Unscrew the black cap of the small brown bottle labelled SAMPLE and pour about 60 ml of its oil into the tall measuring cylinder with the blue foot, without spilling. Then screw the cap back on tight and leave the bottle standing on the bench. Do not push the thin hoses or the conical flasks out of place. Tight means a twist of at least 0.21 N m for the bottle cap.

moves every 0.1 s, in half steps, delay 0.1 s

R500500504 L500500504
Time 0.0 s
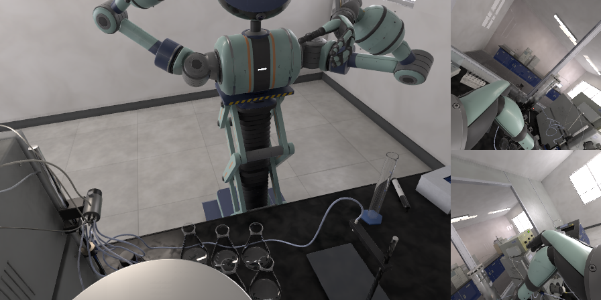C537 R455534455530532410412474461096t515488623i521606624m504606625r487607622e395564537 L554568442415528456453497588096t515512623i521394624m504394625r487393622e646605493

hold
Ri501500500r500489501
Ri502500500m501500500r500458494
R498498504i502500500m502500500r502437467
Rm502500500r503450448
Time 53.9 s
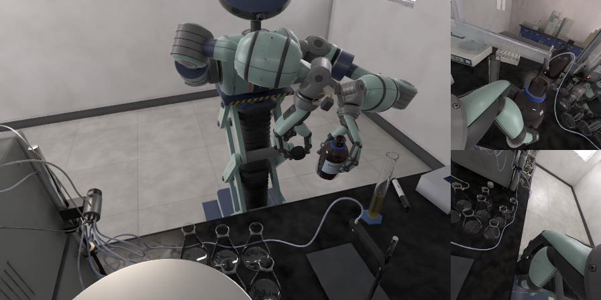C537 R541628412533594498406533510029t515522624i523565625m507565625r490543556e475562446 L569645426432567470443478579061t517489625i521413627m504412626r487412622e650637508

L440538462473494471500e435540438
R500504504 L448538463475494473500e438536448
R503510504 L458536467479494477500e447530459
R505516505 L469528474484496482500
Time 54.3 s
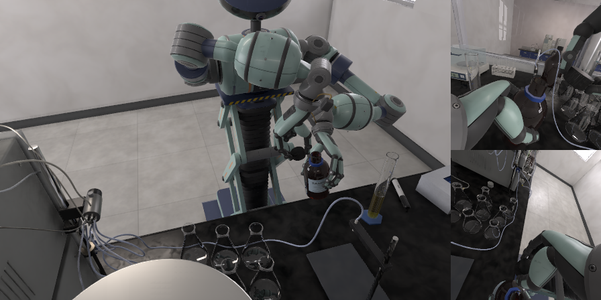C537 R541628412533594498406533510029t515522624i523565625m507565625r490543556e475562446 L556656415451572451437509577061t517489625i521413627m504412626r487412622e636646495

R508520503 L478518481488498486500
R508522503 L485508490493498491500
R505518505500500500500 L493504495497498496500
R503510504 L496500500
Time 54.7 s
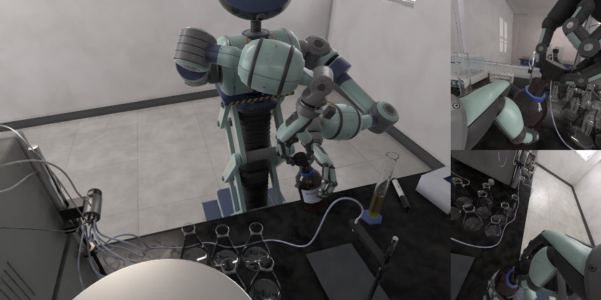C537 R543633412533594498406533510029t515522624i523565625m507565625r490543556e477565445 L552660411459572445437520575061t517489625i521413627m504412626r487412622e629650490

R501506504
hold
hold
hold
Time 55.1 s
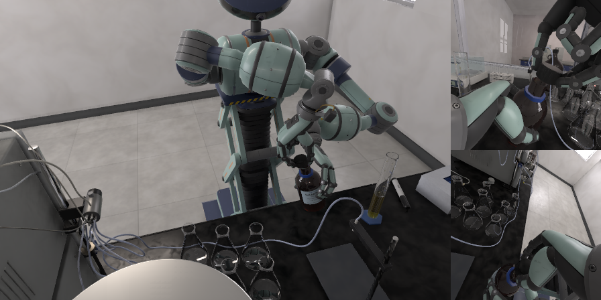C537 R543635412533594498406533510029t515522624i523565625m507565625r490543556e478566445 L551661410459572444436521574061t517489625i521413627m504412626r487412622e629650490

R501498504498504502500
R503500506498512504500 L500496504498500498500
R507500509495520507500
R509500507493524509500
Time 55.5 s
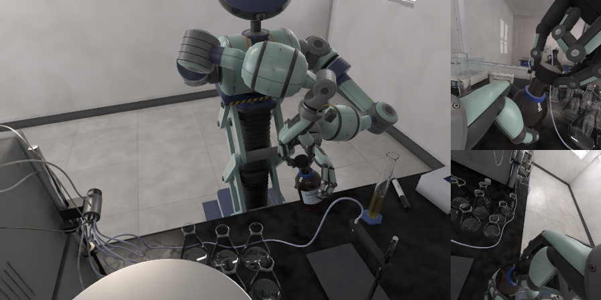C537 R544635412531595495406531516029t515522624i523565625m507565625r490543556e479566445 L552661410459572444437522574061t517489625i521413627m504412626r487412622e629650490

R509500507493520507500
R505502507495514505500
R501502506492514501500
R501504508488514499500
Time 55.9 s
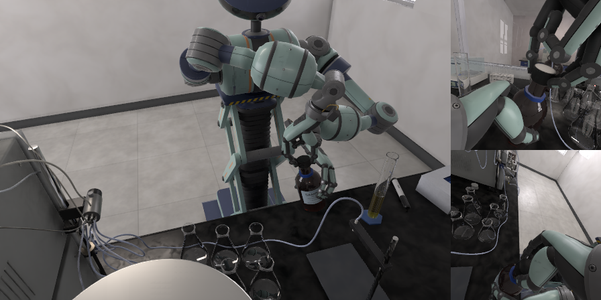C537 R545636412524596486408527528029t515522624i523565625m507565625r490543556e485566446 L552661410459572444437522574061t517489625i521413627m504412626r487412622e629651490

R501504508490504499500
R500504504496492501500
R500504500498480504500
R500504498497472506500e519514496
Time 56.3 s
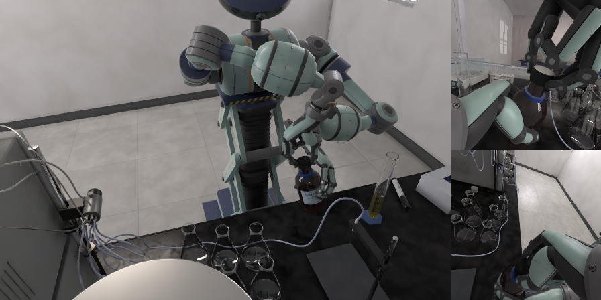C537 R546637412524595481408529526029t515521624i523565625m507565625r490543556e485564447 L552661410459572444437522574061t517489625i521413627m504412626r487412622e629651490

R499502496499468506500m500495499
R499502496503466504500
R498504498506468503500
R498504500506474503500
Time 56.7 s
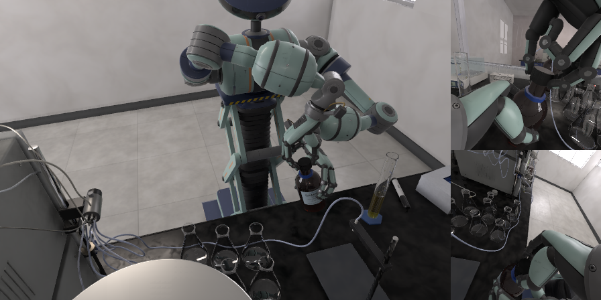C537 R546637411524596488403525503029t515521624i523565625m507565625r490543556e485564447 L552661410460572444437522574061t517489625i521413627m504413626r487412622e629651490

R500506502510496499500
R500506504514520498500
R500506504514532498500
R501506504510534497500 Lt504457488i500517499m501523496
